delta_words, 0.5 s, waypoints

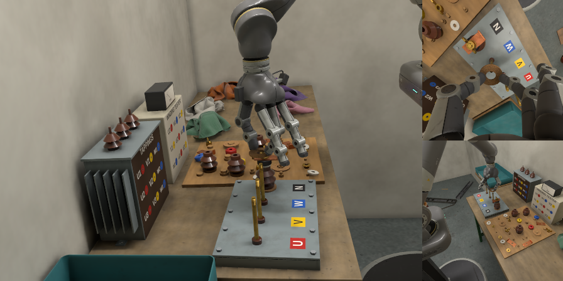R 80 382 958, 0 100 0, 62 0 -78, 28, tips 0 -27 176, 30 100 175, 0 24 178, -30 100 175. Camera 573, -4 35 94, 99 10 0

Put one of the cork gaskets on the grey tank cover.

R left 2 down 67 near 2 tipnear 1 tipleft 1 close 15t500508498i500500500m500487495r500500500
